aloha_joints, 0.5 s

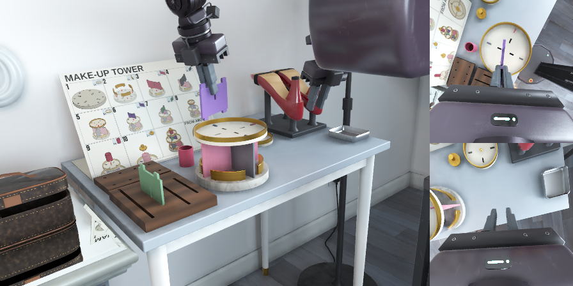R joints 105 43 -119 134 -69 -25 3, 387 -157 151, 35 -3 -94, -8 -100 0, 21. L joints 113 58 -111 127 -64 8 -85, 414 142 233, 13 -28 -95, -91 -42 0, 4. Torso joints 737. Base. Camera -330 567 389, 82 -47 -32, -51 -86 -6
[1.974, 1.014, -1.933, 2.224, -1.110, 0.132, -1.483, 0.03, 1.835, 0.746, -2.085, 2.345, -1.213, -0.445, 0.050, 0.19, 0.737, 0.000, 0.000, 0.000]

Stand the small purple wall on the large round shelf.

[1.896, 0.842, -1.965, 2.090, -1.021, 0.184, -1.791, 0.00, 1.835, 0.746, -2.085, 2.348, -1.214, -0.446, 0.053, 0.19, 0.737, 0.000, 0.000, 0.000]
